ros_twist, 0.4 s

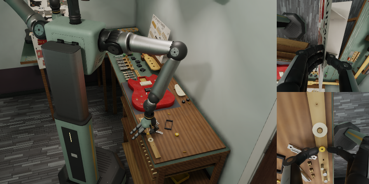R -26 -473 25, 0 0 -100, -57 82 0, 20, tips 0 -20 129, 23 102 129, 0 18 131, -23 103 129. L 433 413 402, 6 5 -100, 72 69 8, 0, tips 0 9 144, 23 -6 146, 0 -6 146, -23 -6 146. Base. Camera -1059 -747 1122, 77 26 -59, 33 -94 2

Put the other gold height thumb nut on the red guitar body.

right_twist: {linear: {x: 0.000, y: 0.000, z: 0.000}, angular: {x: 0.00, y: 0.00, z: 0.00}}
right_gripper: {position: 0.010}
right_thumb: {thumb_x: 0.000, thumb_y: 0.012, thumb_z: 0.000}
right_index: {index_x: 0.000, index_y: 0.000, index_z: 0.000}
right_middle: {middle_x: 0.000, middle_y: -0.017, middle_z: 0.000}
right_ring: {ring_x: 0.000, ring_y: 0.000, ring_z: 0.000}
left_twist: {linear: {x: 0.000, y: 0.000, z: 0.000}, angular: {x: 0.00, y: 0.00, z: 0.00}}
left_gripper: {position: 0.000}
left_thumb: {thumb_x: 0.000, thumb_y: 0.000, thumb_z: 0.000}
left_index: {index_x: 0.000, index_y: 0.000, index_z: 0.000}
left_middle: {middle_x: 0.000, middle_y: 0.000, middle_z: 0.000}
left_ring: {ring_x: 0.000, ring_y: 0.000, ring_z: 0.000}
cmd_vel: {linear: {x: 0.000, y: 0.000}, angular: {z: 0.000}}
